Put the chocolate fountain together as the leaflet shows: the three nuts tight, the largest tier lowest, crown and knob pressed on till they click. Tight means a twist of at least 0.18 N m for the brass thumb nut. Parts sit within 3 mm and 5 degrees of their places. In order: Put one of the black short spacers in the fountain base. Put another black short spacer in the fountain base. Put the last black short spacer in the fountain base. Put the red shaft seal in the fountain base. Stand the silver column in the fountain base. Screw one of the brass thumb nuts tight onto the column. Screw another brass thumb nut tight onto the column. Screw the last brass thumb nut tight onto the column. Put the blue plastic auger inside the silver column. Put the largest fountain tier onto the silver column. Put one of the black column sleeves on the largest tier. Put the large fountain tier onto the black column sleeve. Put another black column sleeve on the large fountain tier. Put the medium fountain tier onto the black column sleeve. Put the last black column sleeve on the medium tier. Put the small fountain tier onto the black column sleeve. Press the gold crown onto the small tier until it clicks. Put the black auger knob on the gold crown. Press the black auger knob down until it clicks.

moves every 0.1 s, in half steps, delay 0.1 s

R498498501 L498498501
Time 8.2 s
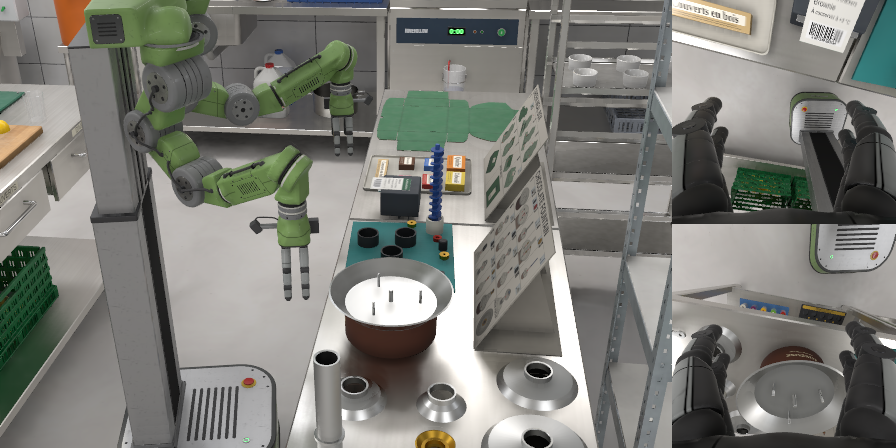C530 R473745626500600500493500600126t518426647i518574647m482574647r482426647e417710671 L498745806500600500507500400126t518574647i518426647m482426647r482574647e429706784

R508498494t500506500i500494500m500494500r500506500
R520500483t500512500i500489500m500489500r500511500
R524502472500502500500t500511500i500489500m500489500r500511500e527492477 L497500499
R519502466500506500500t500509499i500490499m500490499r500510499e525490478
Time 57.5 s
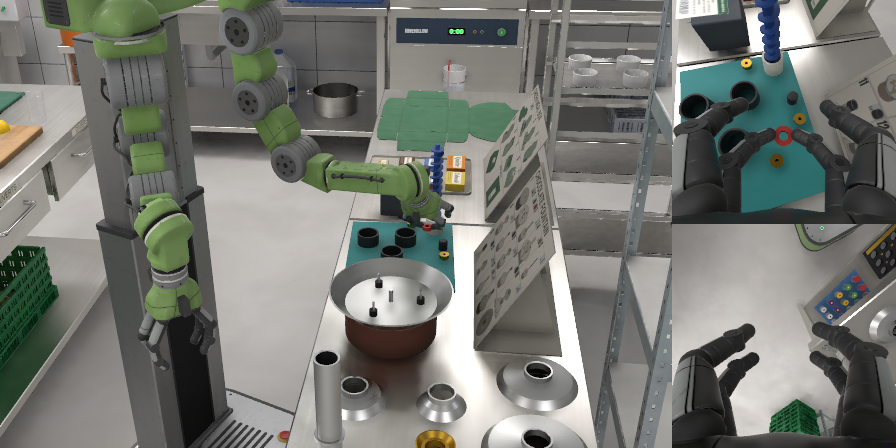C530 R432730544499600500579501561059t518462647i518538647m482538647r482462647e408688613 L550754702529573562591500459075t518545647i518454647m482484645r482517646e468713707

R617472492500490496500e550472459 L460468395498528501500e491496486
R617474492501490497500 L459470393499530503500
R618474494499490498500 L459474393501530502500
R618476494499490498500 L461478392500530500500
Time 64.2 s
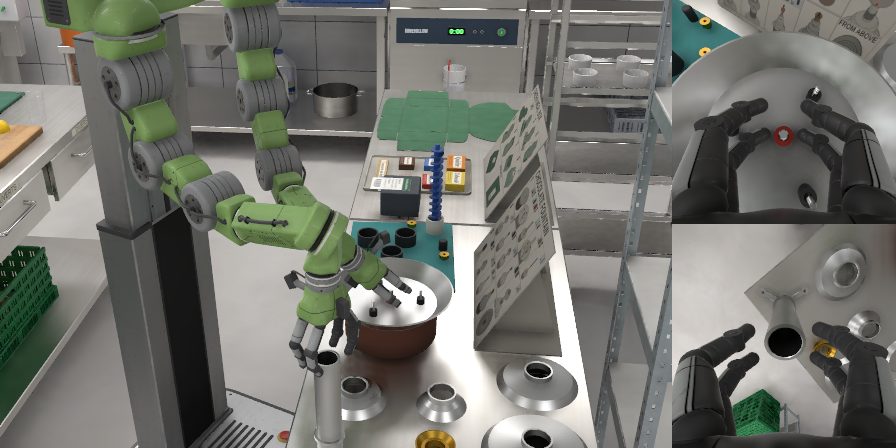C530 R491735540500600500567500574059t518462647i518538647m482538647r482462647e438685595 L527762636560573532547500412033t518525647i518475647m482474646r482526646e461710688

R500564504498498501500 Lm500493502r500504502
R500552504 Lm500500501r500498501
R500538504 Lm500503500r500493499
R499518503 Lr500494499
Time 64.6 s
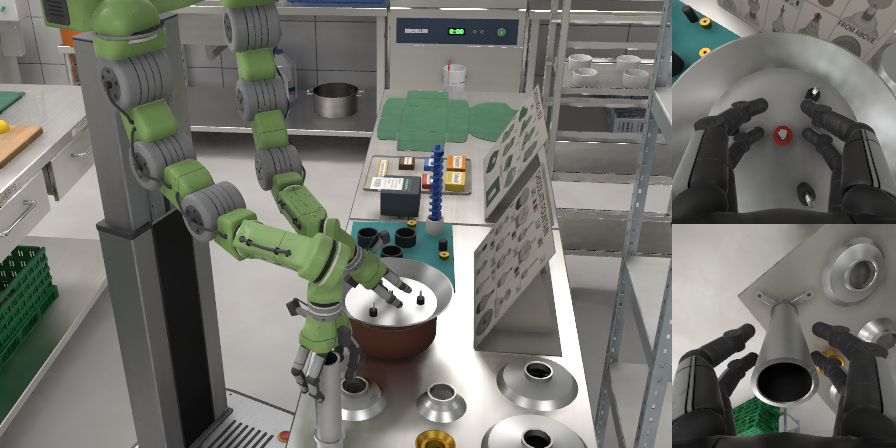C530 R491749540499600500566500575059t518462647i518538647m482538647r482462647e438690596 L527762636560573532547500412033t518525647i518475647m482469648r482529648e461710688

hold
R499498503
hold
hold
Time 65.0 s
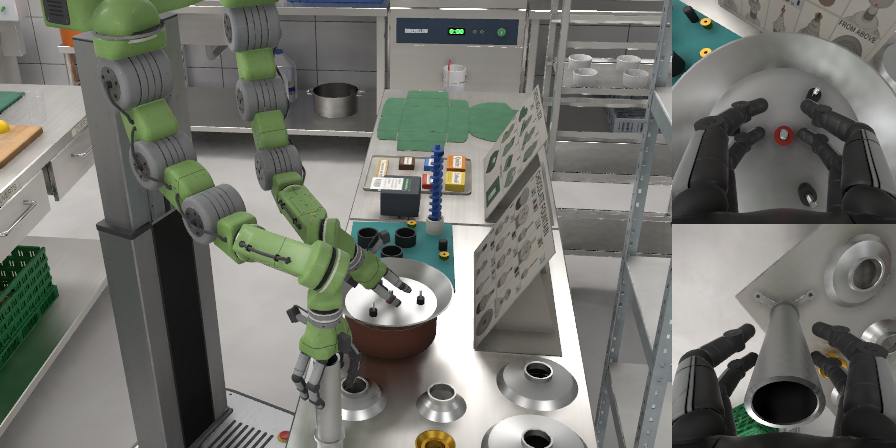C530 R491750540499600500566500575059t518462647i518538647m482538647r482462647e438690596 L527762636560573532547500412033t518525647i518475647m482470648r482524647e461710688

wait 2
L499500503500500500500r500498500
Lr500497500
Lm500501500
hold
Lr500500499
Rt500504500i500496500m500496500r500504500 L499498503r500501500
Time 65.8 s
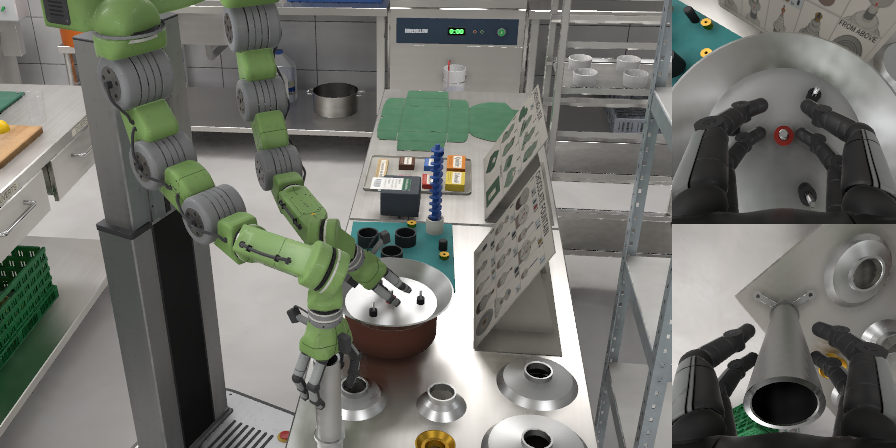C530 R491750540499600500566500575059t518462647i518538647m482538647r482462647e437690596 L527762636560573533547501412033t518525647i518475647m482471648r482521647e461710688

Rt500509500i500491500m500491500r500509500 L499496503r500501500
Rt500512500i500488500m500488500r500512500 L501492502t500501500i500499500m500499500
Rt500512500i500488500m500488500r500512500 L501488502t500503500i500497500r500506500
Rt500512500i500488500m500488500r500512500 L499488503m500500499
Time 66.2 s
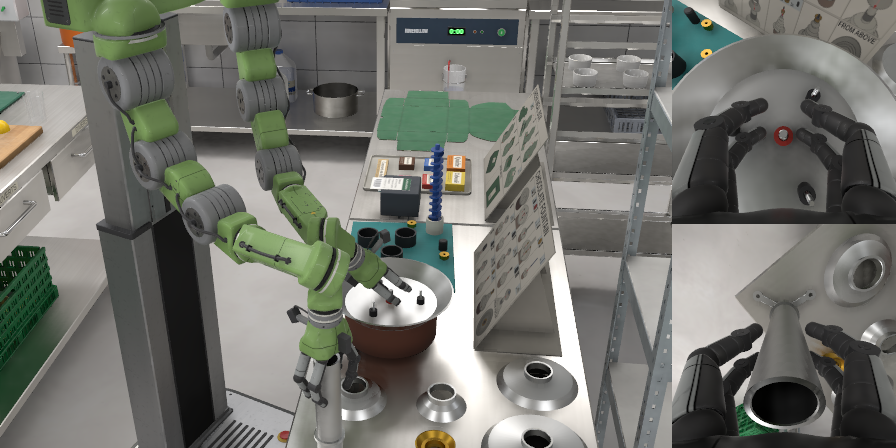C530 R491750540499600500566500575036t518474647i518527647m482527647r482473647e437690596 L527761636560573532547500412035t518526647i518474647m482471648r482523647e461709688

Rr500509500 Lm500501499r500504500
Rt500507498i500490497m500490497r500509497
Rt500514494i500479491m500479491r500519492
Rt500515493i500477490m500477490r500520491 Lm500501500
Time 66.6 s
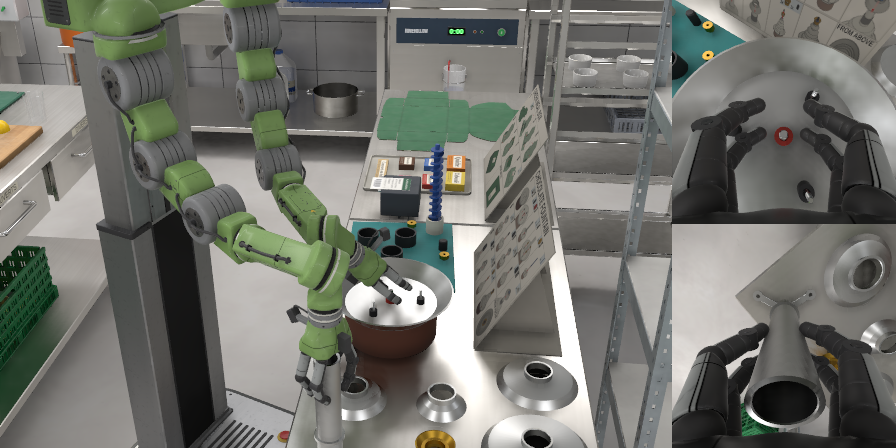C530 R491750540499600500566500575029t519478647i518523647m482523647r482478646e437690596 L527760636560573532547500412039t518527647i518472647m482472647r482527647e461709688

Ri500479491m500479491 Li500501500
Ri500480492m500480492
L498498505
hold
hold
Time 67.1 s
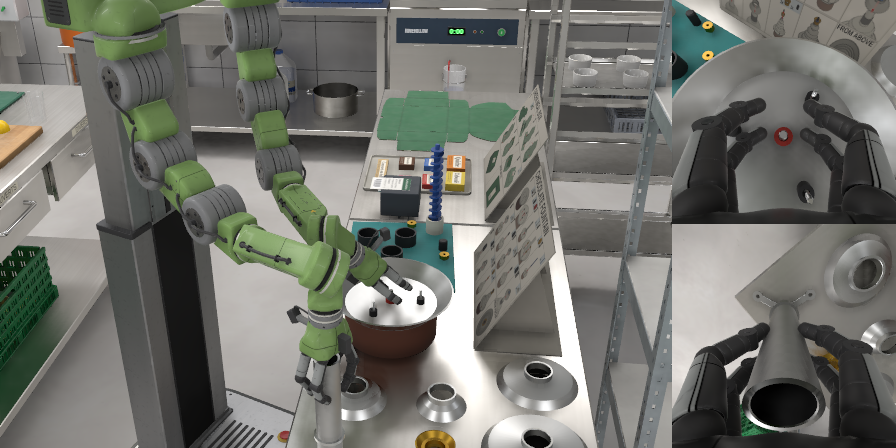C530 R491751540499600500566500575028t519478646i518522646m482522646r482478646e437690596 L527760636560573532547500412038t518528647i518473647m482473647r482527647e461710688

R499480503 L493482499
R500464504 L487462495498496501500
R502442508t499515495i500478492m500479492r500521492 L494446505493480508500
R503424516500496500500 L506438523487462515500
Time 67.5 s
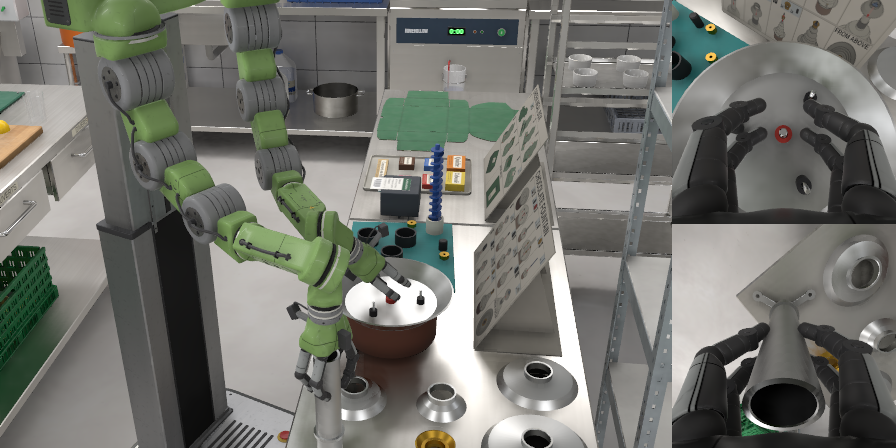C530 R491746540499600500566500575028t519478646i518522646m482522646r482478646e437688596 L525755635558574533550500413038t518528647i518473647m482473647r482527647e461708687

R511418537500490500500t499517493i500475490m500475490r500524490 L523444553483446521500
R521424561500488500500t499519492i500472488m500472488r500527488 L535458585478434524500
R528432575500484500500t499520491i500471487m500471487r500528487 L540478609474428521500
R530436583501482502500 L537496624473428517500
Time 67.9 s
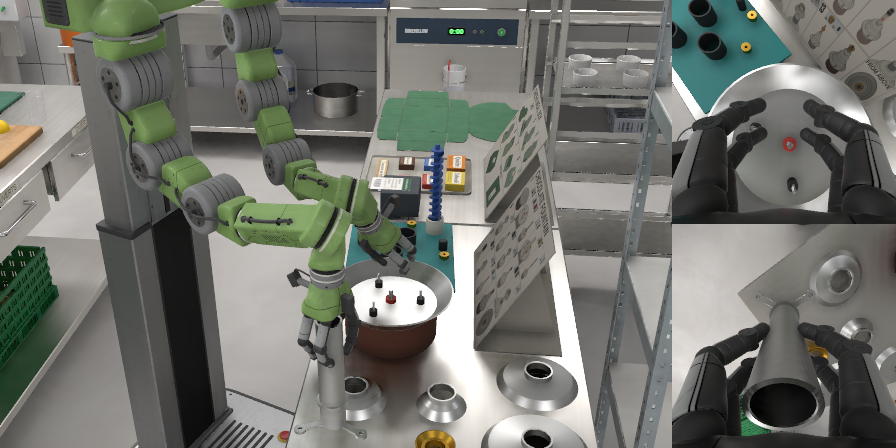C530 R494730549500600499561500579027t519479646i518522646m482522646r482479646e438684601 L530745648531586540581498441038t518528647i518473647m482473647r482527647e470704690

R530440588503484501500 L530510627471430513500
R529444590503484501500 L525522625471430509500
R529450590503484501500 L524538619471428505500
R529454592500484500500 L523554611471428500500
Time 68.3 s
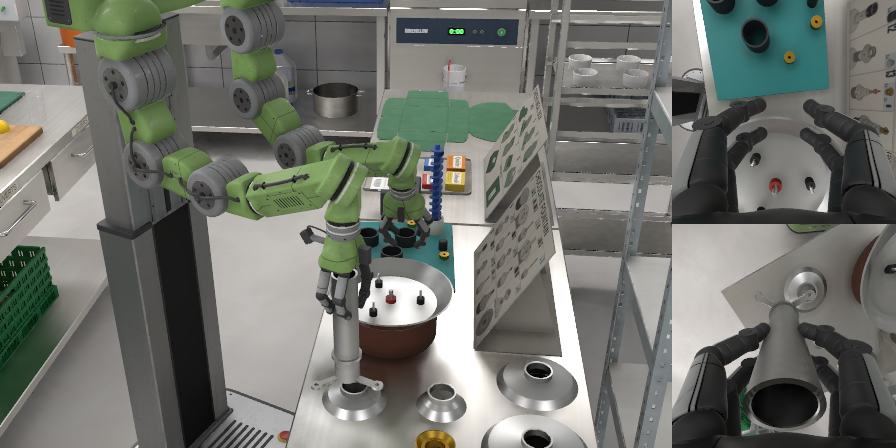C530 R501718567500600500551500586027t519479645i518522646m482522646r482479645e440679610 L536749675503596528600499491038t518528647i518473647m482473647r482527647e473704705

R532460593500484500500 L520570601472428497500
R533466595503484501500 L517584589474428492500
R531472596503484501500 L514586573480436490500
R530478598500486500500 L510580555484448490500
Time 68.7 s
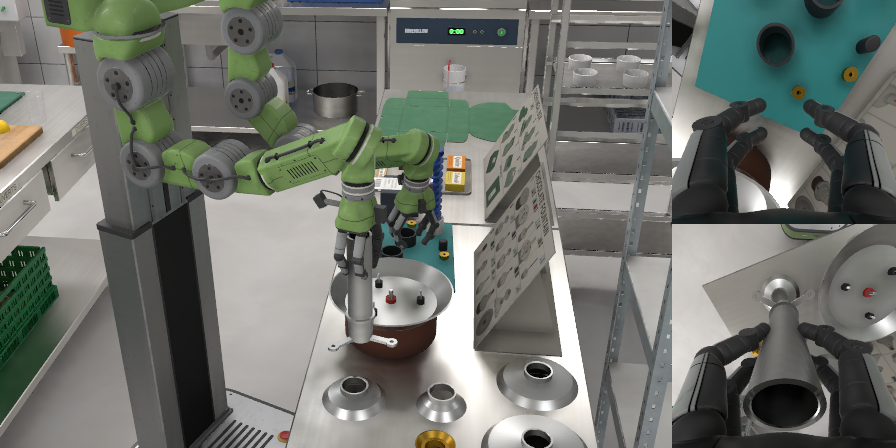C530 R508711587500600500540500592027t519479645i518522646m482522646r482479645e442674618 L541766695496600507590501544038t518528647i518473647m482473647r482527647e469710715

R530482598500486500500 L504562531491468491500
R529486597502484499500 L500542513497488495500
R529490597502484499500 L498520501
R527498596502486499500 L499504498501500497500
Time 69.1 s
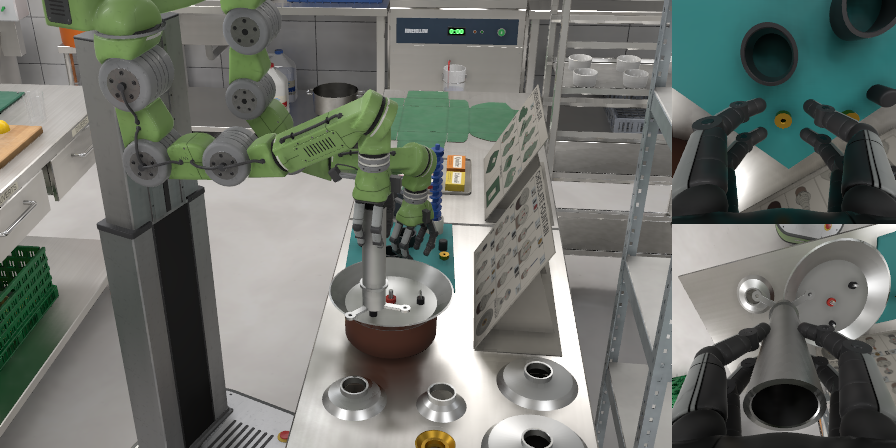C530 R516708609500600499529501596027t519479645i518522646m482522646r482479645e446673626 L543778701499600500579501561038t518528647i518473647m482473647r482527647e468712718

R527504596502486499500
R527508591502484499500i501471487m501471487r501527488 L496498500
R522514576502486499500i501471487m501471487r501527488
R515520557499490498500i501471487m501471487r501527488
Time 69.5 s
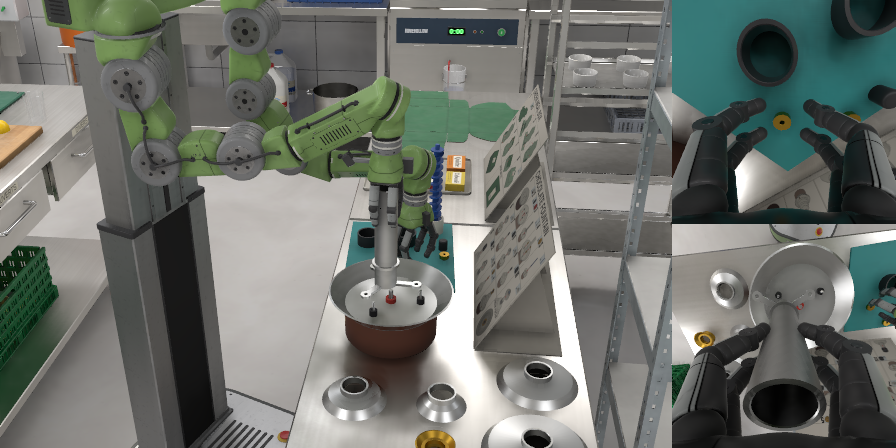C530 R523710629499600500518500598027t519479645i518522646m482522646r482479645e451675634 L543778701500600500579500562038t518528647i518473647m482473647r482527647e467713718

R506522532501494497500i501471487m501471487r501528488
R500520513502496499500i501471487m501471487r501528488
R496512502i501471487m501471487r501527488
Ri501471487m501471487r501527488
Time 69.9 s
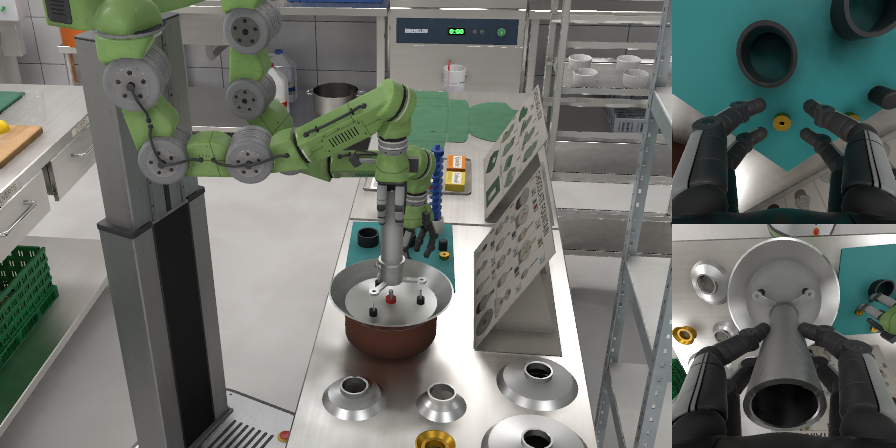C530 R525716636499600500514500599027t519479645i518522646m482522646r482479645e452678636 L543778701500600500579500561038t518528647i518473647m482473647r482527647e467713718

Ri501471487m501471487r501527488e484454499 Le504478500
Ri502471487m502471487r502527488e484452499
R496496500i502471487m502471487r502527488e484452499
Ri502471487m502471487r502527488e484452499
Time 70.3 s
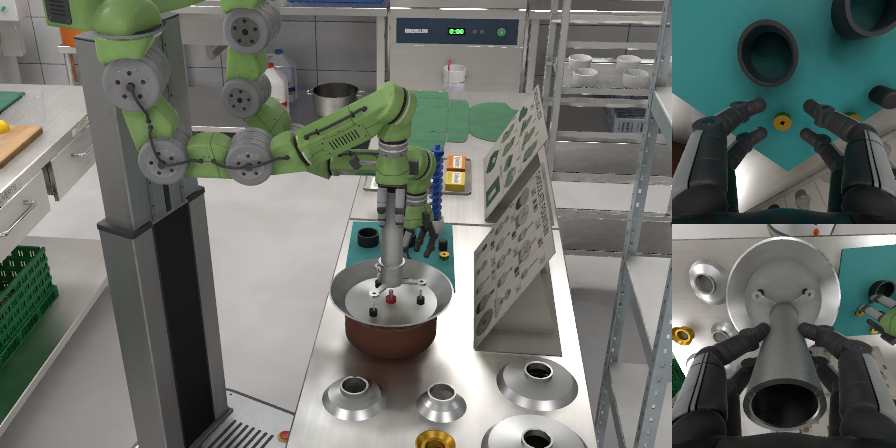C530 R525716635500600500514500599027t519479645i518522646m482522646r482479645e452679636 L542778701500600500579500561038t518528647i518473647m482473647r482527647e467710718

Ri502471487m502471487r502527488
Ri502471487m502471487r502527488
R497498497i502471487m502471487r502527488 L498498496
R496498495i502471487m502471487r502527488 L497498495
Ri502471487m502471487r502527488
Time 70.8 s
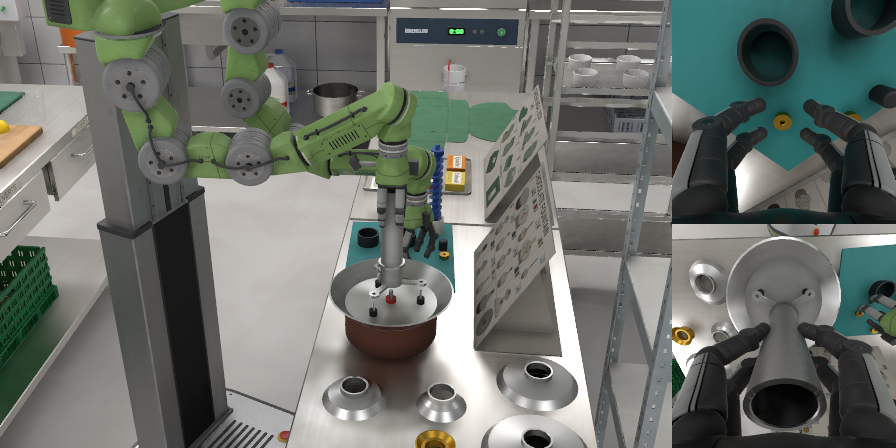C530 R525716635500600500514500599027t519479645i518522646m482522646r482479645e452679635 L543778700500600500579500561038t518528647i518473647m482473647r482527647e467710717

Rt498519492i502471487m502471487r502527488
Ri502471486m502471486r502527488
Ri502471486m502471486r502527488
Ri502471487m502471487r502527488
R496500500i502471487m502471487r502527488
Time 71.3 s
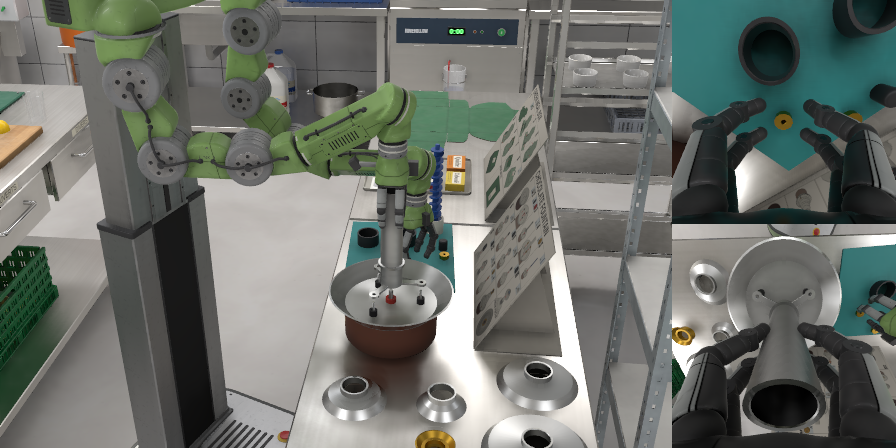C530 R525716635500600500514500599027t519479646i518522646m482522646r482479645e452679635 L543778700500600500579500561038t518528647i518473647m482473647r482527647e467710717

R496504500500502500500i502471487m502471487r502527488
R496504500i502471487m502471487r502527488e499502498
R496504500i502471487m502471487r502527488e497500499
R496506500i502471487m502471487r502527488e497500499
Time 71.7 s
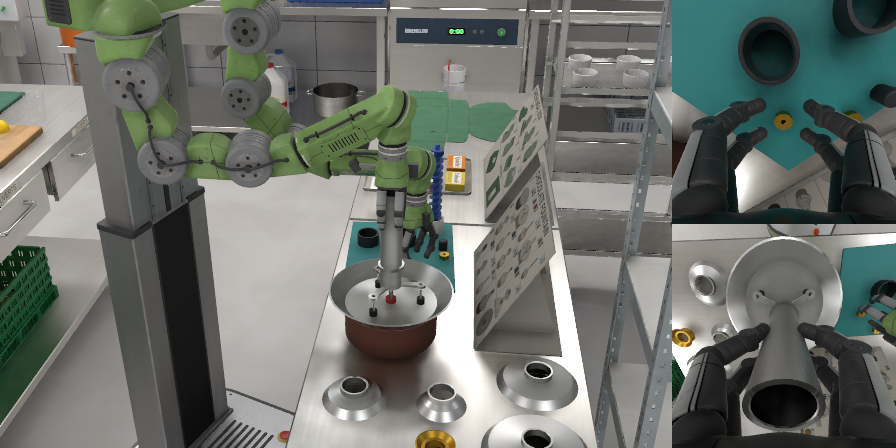C530 R525717635500600500515500599027t519479646i518522646m482522646r482479645e451680635 L543778700500600500579500561038t518528647i518473647m482473647r482527647e467710717

R496506500i502471487m502471487r502527488e499500498
R497506499i502471487m502471487r502527488e497498499 Le502500499
R497506499i502471487m502471487r502527488e499502498
R497506499i502471487m502471487r502527488e499504498
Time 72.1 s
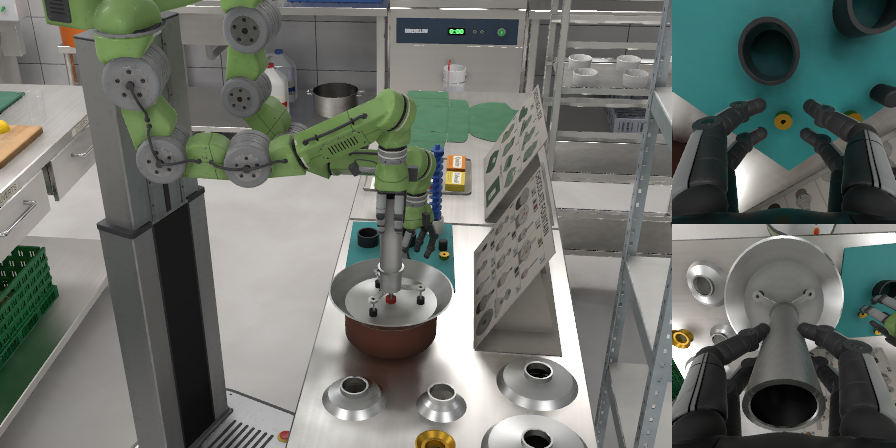C530 R524720635499600500515500599027t519479646i518522646m482522646r482479645e451680635 L543778700500600500579500561038t518528647i518473647m482473647r482527647e467710717

R497506499i502471487m502471487r502527488e497504499
R496506500i502471487m502471487r502527488e497504499
R496506500i502471487m502471487r502527488e499506498
R497504499i502471487m502471487r502527488e498504501
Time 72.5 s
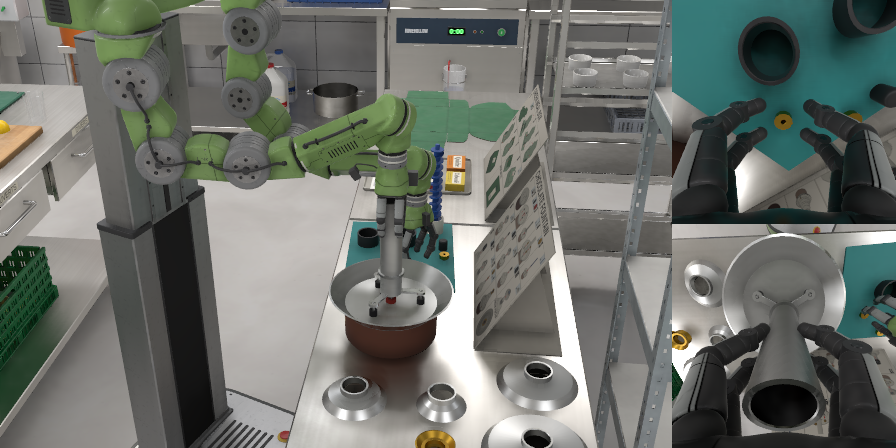C530 R524722635500600500515500599027t519479646i518522646m482522646r482479645e450681635 L543778700500600500579500561038t518528647i518473647m482473647r482527647e467710717

R497506499i502471487m502471487r502527488
R496506500i502471487m502471487r502527488
R496504500i502471487m502471487r502527488
Ri502471487m502471487r502527488
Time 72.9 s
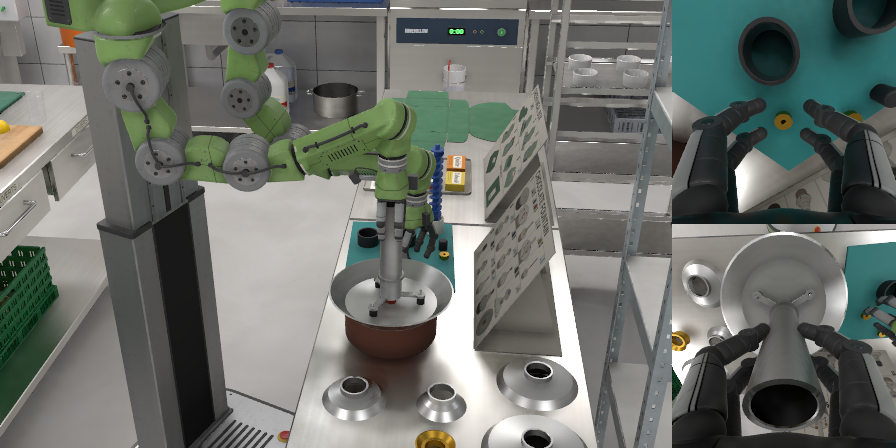C530 R524724635500600500515500599027t519479646i518522646m482522646r482479645e450682635 L543778700500600500579500561038t518528647i518473647m482473647r482527647e467710717

Ri502471487m502471487r502527488
Ri502471487m502471487r502527488
Ri502471487m502471487r502527488
Ri502471487m502471487r503527488 L496504500t500499499i500502499m500502499r500498499
Ri502471487m502471487r503527488 L496520500t500493498i500510497m500510497r500489497
Ri503471487m503471487r503527488 L497530499t500499500i500502500m500502500r500498500
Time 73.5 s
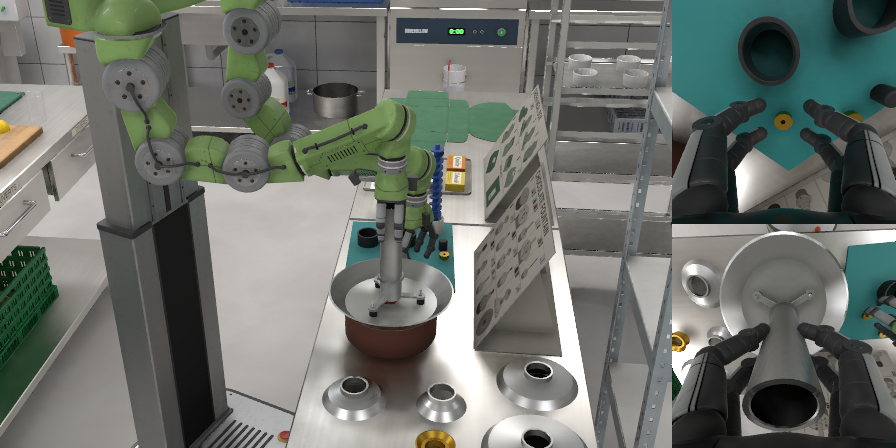C530 R524724635500600500515500599027t519479646i518522646m482522646r482479645e450682635 L542779700500600500579500561036t518527646i518474646m482474646r482526647e467711717

Ri503471487m503471487r503527488 L497530499t500497500i500505499m500505499r500495499
Ri503471487m503471487r503527488 L497524499t500489497i500516495m500516495r500484495
Ri503471487m503471487r503527488 Lt500500501i500498501m500498501r500502501
Ri503471487m503471487r503527488
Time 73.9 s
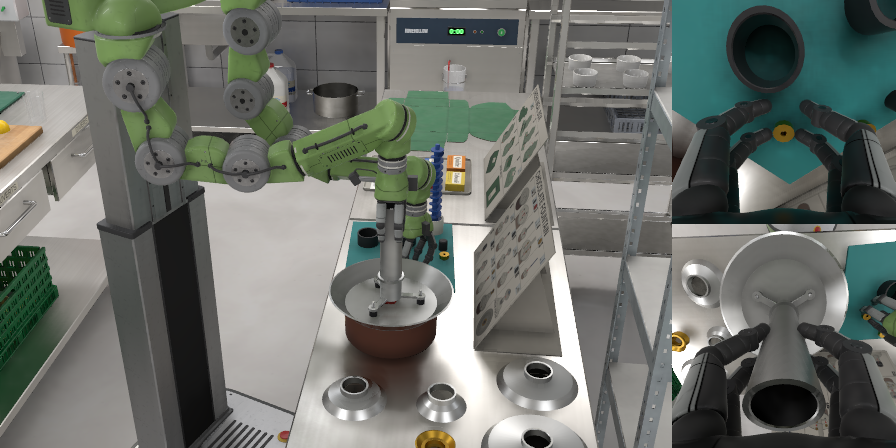C530 R524725635500600500515500599027t519479646i518522646m482522646r482479645e450682635 L543785700500600500579500561016t518518644i518486643m482482645r482518645e468711717

Ri503471487m503471487r503527488 L496500500t500506502m500493502r500507502
Ri503471487m503471487r503527488 Lm500497501
R497496499i503471487m503471487r503527488 L498498501t500494500i500504500m500511499r500488499
Ri503471487m503471487r503527488 Lt500494500m500518494r500482494
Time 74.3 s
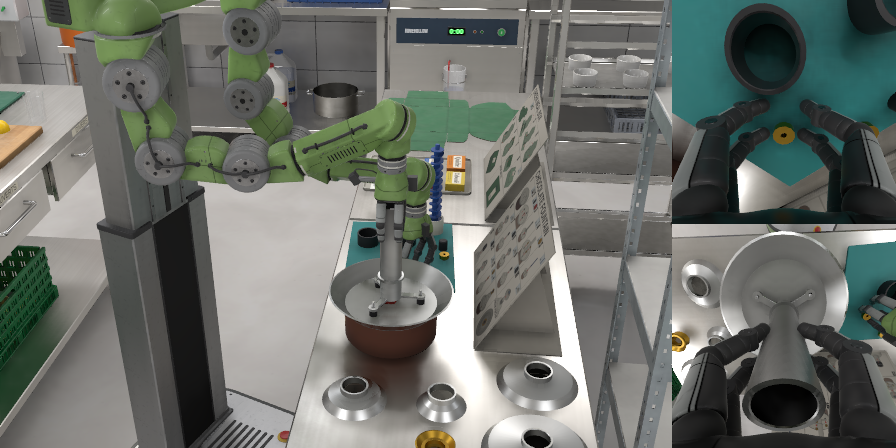C530 R524725635500600500515500599027t519479646i518522646m482522646r482479645e450682635 L542786700500600500579500561031t518524647i518477647m482476647r482525647e468711717

Ri503471487m503471487r503527488 Lm500517494r500483494
Ri503471487m503471487r503527488 Lm500517493r500483493
Ri503471487m503471487r503527488 Lm500517493r500483493
Ri503471487m503471487r503527488
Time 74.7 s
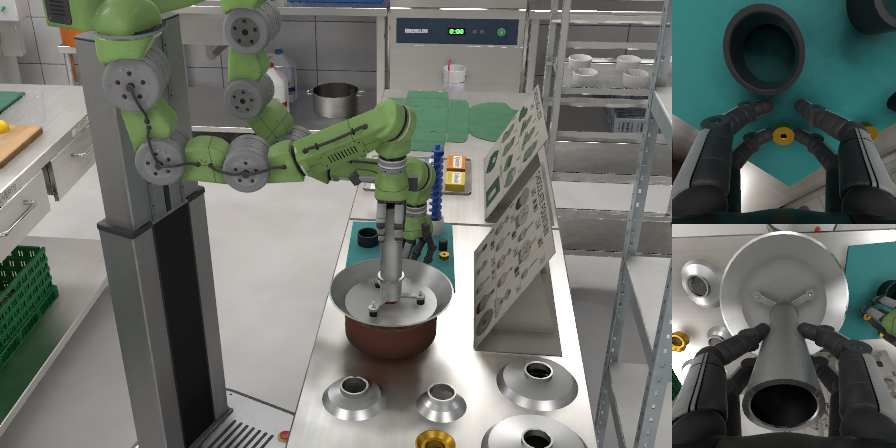C530 R524725635500600500515500599027t519479646i518522646m482522646r482479645e450682635 L543786700500600500579500561020t518518647i518482646m482482646r482518646e468711717

Ri503471487m503471487r503527488
Ri503471487m503471487r503527488
Ri503471487m503471487r503527488
Ri503471487m503471487r503527488
Ri503471487m503471487r503527488
Ri503471487m503471487r503527488
Ri503471487m503471487r503527489
R497498499t499511496i502483494m502483494r502516495
Rt500501500i500498500m500498500r500502500
R496496500t500499500i500501500m500501500r500499500
Rt500499500i500501500m500501500r500499500
R496498500499502498500t500499499i500501499m500501499r500499499
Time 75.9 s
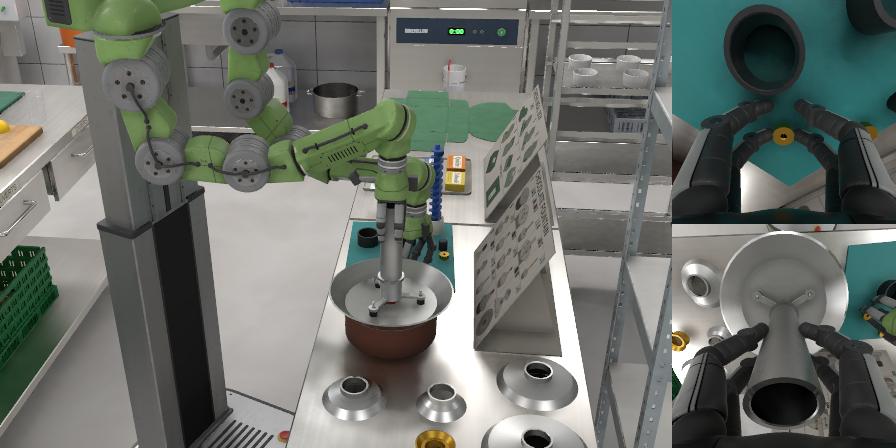C530 R524724635500600500515500599031t519476646i518524646m482524646r482477646e450682635 L542786700500600500579500561020t518518647i518482646m482482646r482518646e468711717

Rt500498499i500502499m500502499r500498499
R497496499t499492500i500508500m500508500r500492500
Rt499484500i500516500m500516500r500484500
R495490498t499482501i500518501m500518501r500481501 L497490499
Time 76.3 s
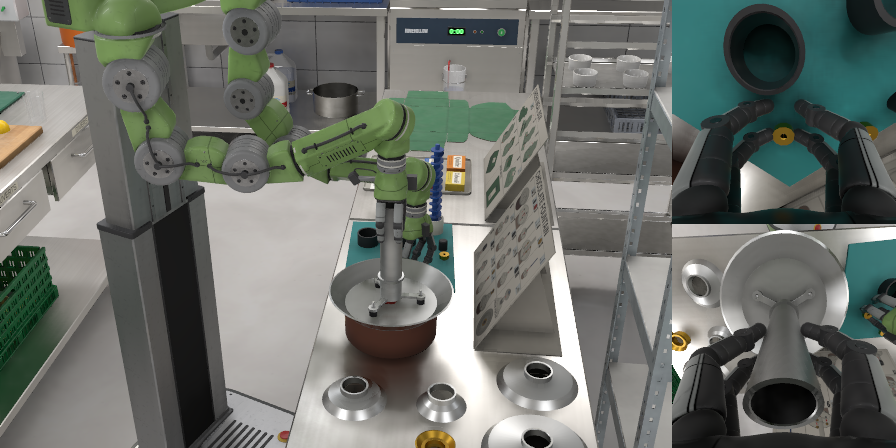C530 R525724635501600499516500599042t519471646i518529646m482529646r482471646e450682636 L542786700500600500579500561020t518518647i518482646m482482646r482518646e468711717

R493476499t500487501i500514501 L497474499
R483462501500500491500m500507500 L496452495
R459458506499500478500i500503500 L493430485500504500500
R430460506496500467500 L488414470500508500500
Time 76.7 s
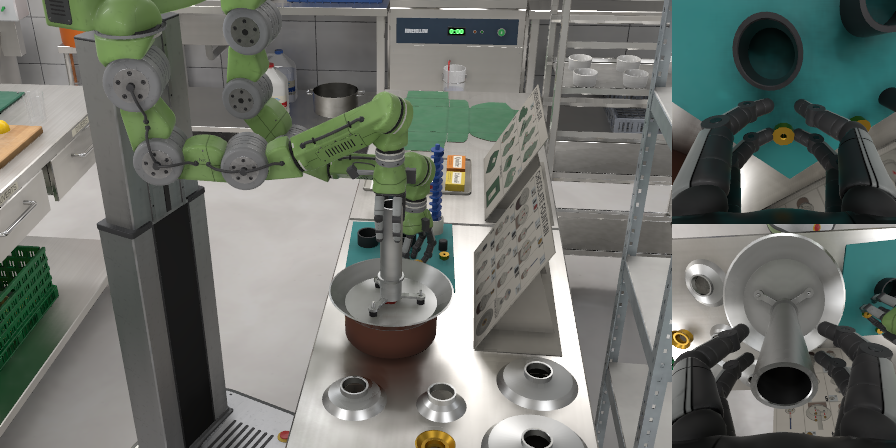C530 R523718635506600499516500599074t518455647i518545647m482545647r482455647e443683636 L542778699500600500579500561020t518518647i518482646m482482646r482518646e466710717

R407462504493502461500 L482404451500510500500
R401474486495510469500 L474404435501512502500
R410498458498520492500 L466410427501514502500
R427522428503528512500 L461424421501514502500
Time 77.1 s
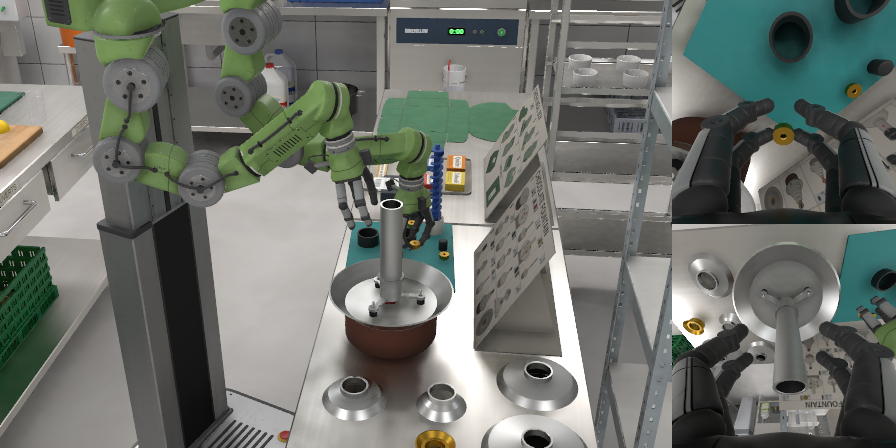C530 R504712634529595494521500598074t518455647i518545647m482545646r482455647e419693636 L538758688501600501584499554020t518518647i518482646m482482645r482518646e466705715

R444540407507532521500e470484483 L453444414499514503500e501486488
R456546395509536524500 L445464409499514503500
R461546388508536523500 L438484405499516503500
R463544387507536519500 L438500410499514503500
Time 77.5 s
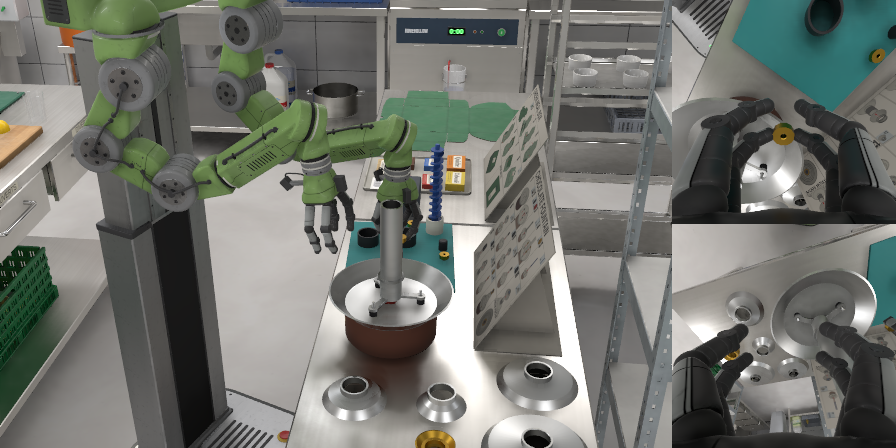C530 R492720613514599495544498590074t518455647i518545647m482545646r482455647e416691631 L527747670501600501589499545020t518518647i518482646m482482645r482518646e464702710

R461542388508536516500e511488471 L445508424498512501500e499500487
R459540389509534514500e514486467 L460516446498510501500
R454540391508534512500e514494463 L478524471498506501500
R447540395508534512500 L490522489
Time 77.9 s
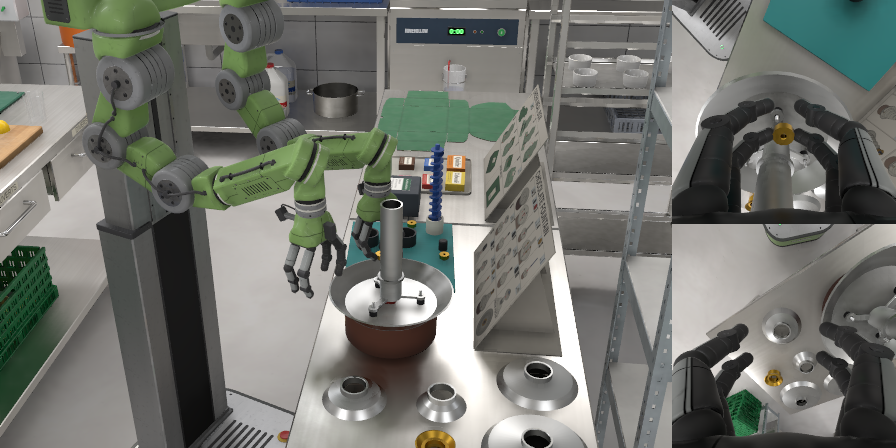C530 R483729589502600501566498575074t518455647i518545647m482545646r482455647e418689624 L517750655500600501593499537020t518518647i518482646m482482645r482518646e462703707

R436534400510534511500 L497510497
R425530405511534510500
R415530412511534510500
R409526414510534508500
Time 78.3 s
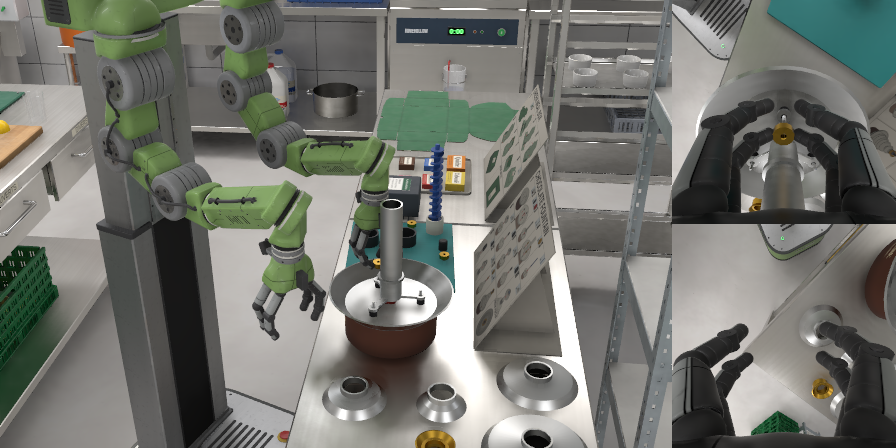C530 R468737567495599511583498556074t518455647i518545647m482545646r482455647e418689614 L517752654500600500593500537020t518518647i518482646m482482645r482518646e462704708

R407524418510534508500
R403524419512534508500
R402524422514532507500e493500466 Le500490500
R406522427514532507500
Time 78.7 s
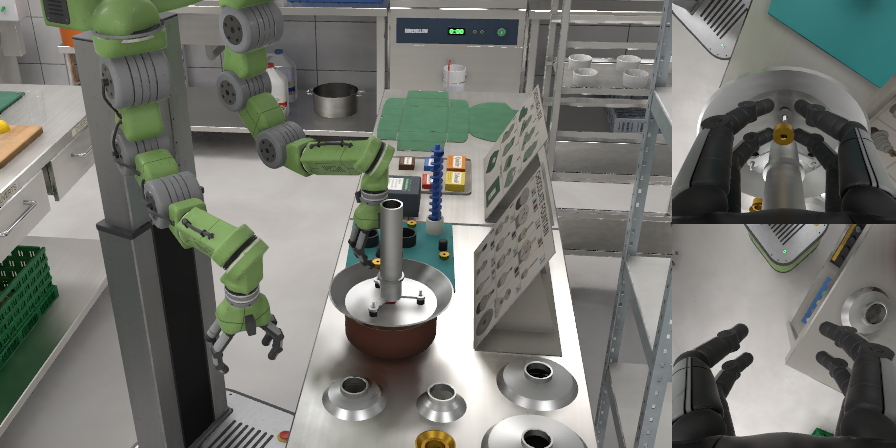C530 R447743550494597523595498533074t518455647i518545647m482545646r482455647e415688602 L516752654500600500593500537020t518518647i518482646m482482645r482518646e462703708

R413518432513528505500e485480430 Le502498499
R428514445511522504500
R450508464506516504500
R471504480501510502500
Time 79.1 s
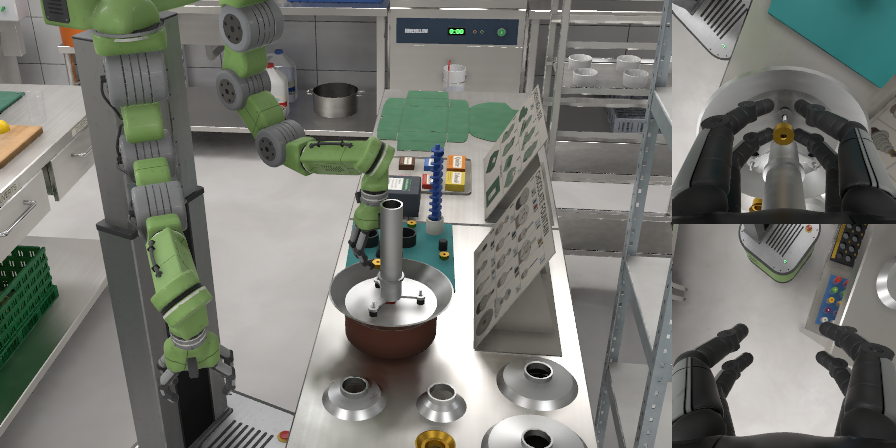C530 R430747536497594534599499513074t518455647i518545647m482545646r482455647e412684589 L516752654500600500593500537020t518518647i518482646m482482645r482518646e462703708

R489500494
hold
hold
R499498503
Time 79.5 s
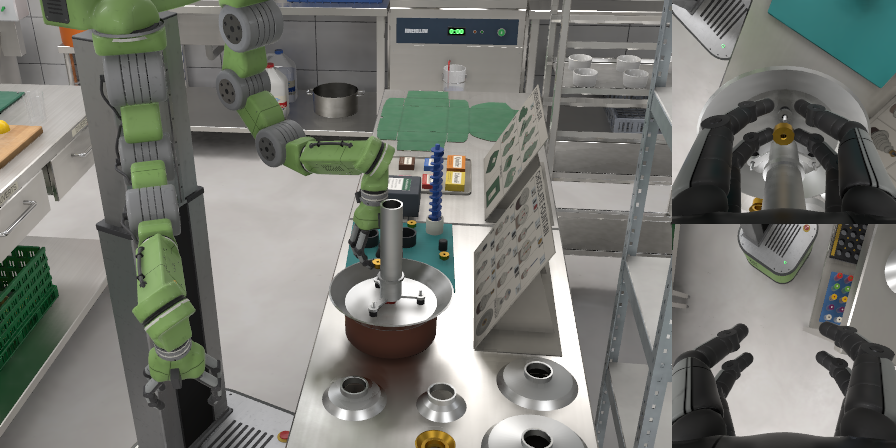C530 R428747535497594534599499510074t518455647i518545647m482545646r482455647e411684588 L516752654500600500593500537020t518518647i518482646m482482645r482518646e462703708

hold
hold
R500498504 L499500503
L500500504
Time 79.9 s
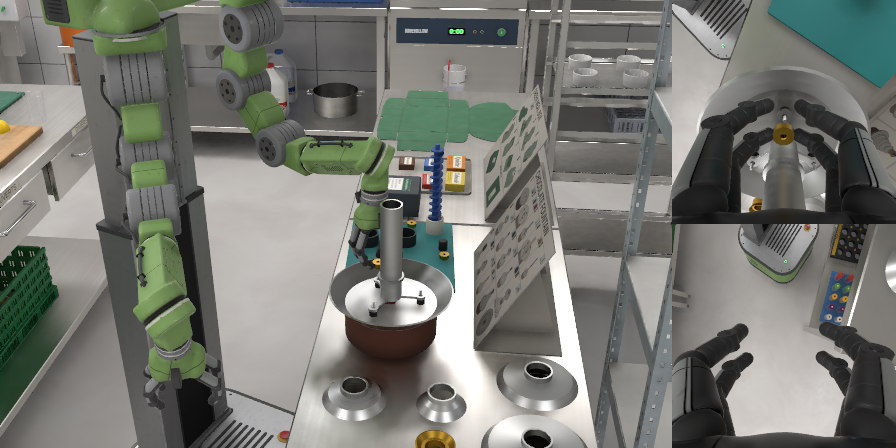C530 R428747535497594534599499511074t518455647i518545647m482545646r482455647e411684589 L516752654500600500593500537020t518518647i518482646m482482645r482518646e462703708

hold
R500498504
hold
hold
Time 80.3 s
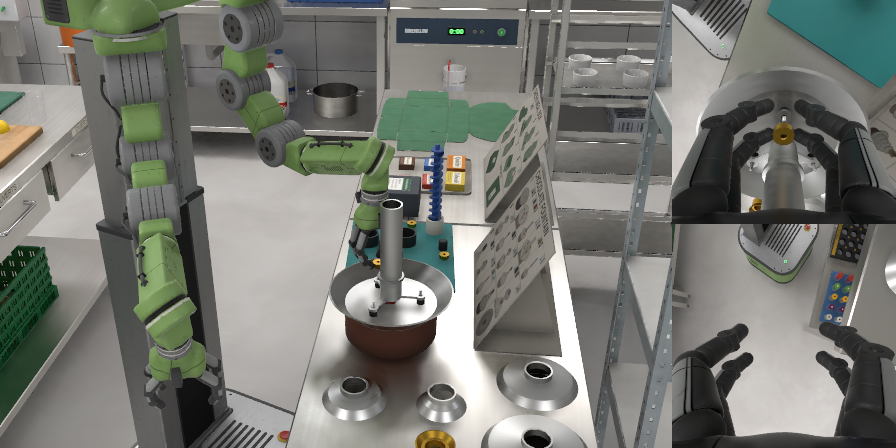C530 R428747535497594534599499511074t518455647i518545647m482545646r482455647e411685589 L516753654500600500593500537020t518518647i518482646m482482645r482518646e462703708

L499502503
L500504504
L502506504
L501506502
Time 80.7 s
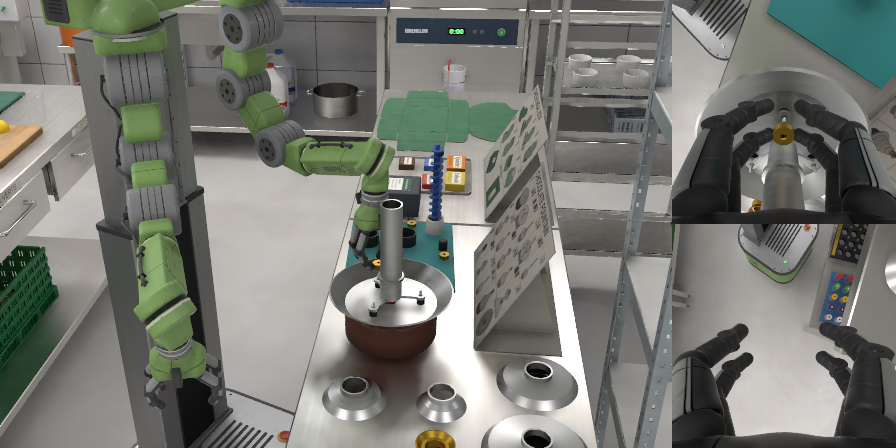C530 R428747535497594534599499511074t518455647i518545647m482545646r482455647e411685589 L517754654500600500593500537020t518518647i518482646m482482645r482518646e462703708

L499508503
L500508504
L499508503
L499508503
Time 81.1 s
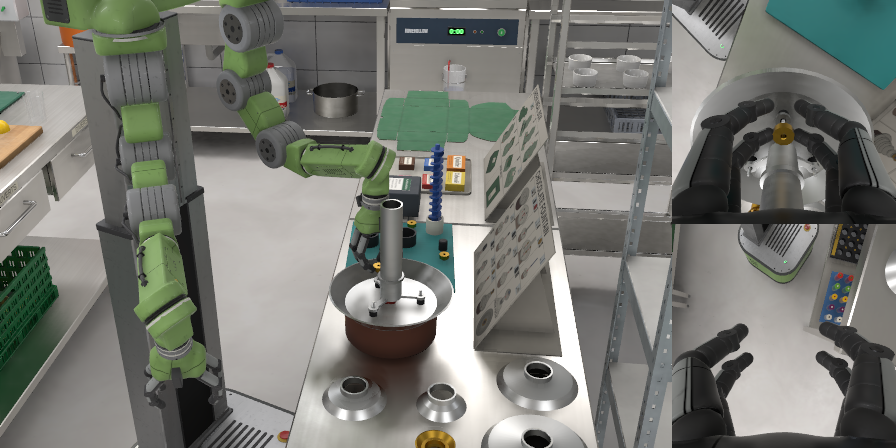C530 R428748535497594534599499511074t518455647i518545647m482545646r482455647e411685589 L517756654500600500593500537020t518518647i518482646m482482645r482518646e462704708

L499508503
L499508503
L499508503
L499508503
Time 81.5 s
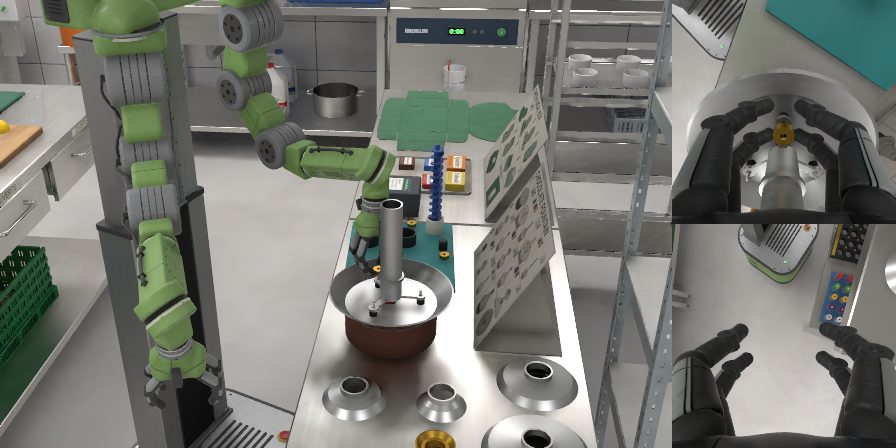C530 R428747535497594534599499511074t518455647i518545647m482545646r482455647e411685589 L517758654500600500593500537020t518518647i518482646m482482645r482518646e462705708

L499508503
L499506503
L499504503
hold
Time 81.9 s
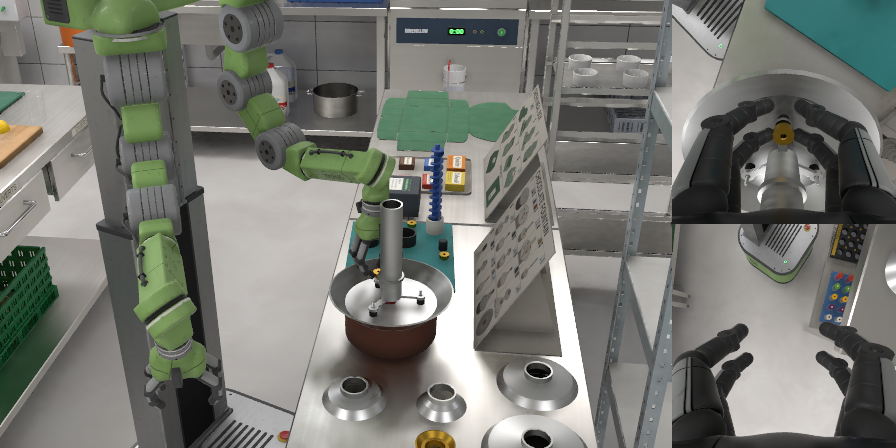C530 R428748535497594534599499511074t518455647i518545647m482545646r482455647e411685589 L517759654500600500593500537020t518518647i518482646m482482646r482518646e462705708

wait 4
L498498505
hold
L500500504
hold
hold
Lm500510497r500491497
